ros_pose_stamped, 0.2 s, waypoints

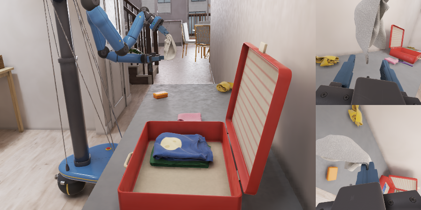R 559 -95 408, 56 -52 -64, 47 -43 77, 3. L 538 -6 226, 43 -89 14, -90 -43 1, 56. Base. Camera 109 -2039 574, 18 93 -32, 98 -20 -4
right_pose: {position: {x: 0.5593, y: -0.0951, z: 0.4081}, orientation: {x: 0.830, y: 0.362, z: 0.169, w: 0.389}}
right_gripper: {position: 0.0035}
left_pose: {position: {x: 0.5382, y: -0.0062, z: 0.2256}, orientation: {x: 0.558, y: -0.347, z: 0.638, w: 0.403}}
left_gripper: {position: 0.0560}
base: {forward: 0.0000, left: 0.0000, turn_left: 0.000}

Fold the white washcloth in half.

right_pose: {position: {x: 0.5592, y: -0.0951, z: 0.4082}, orientation: {x: 0.830, y: 0.361, z: 0.170, w: 0.389}}
right_gripper: {position: 0.0000}
left_pose: {position: {x: 0.5410, y: -0.0119, z: 0.2263}, orientation: {x: 0.558, y: -0.348, z: 0.637, w: 0.402}}
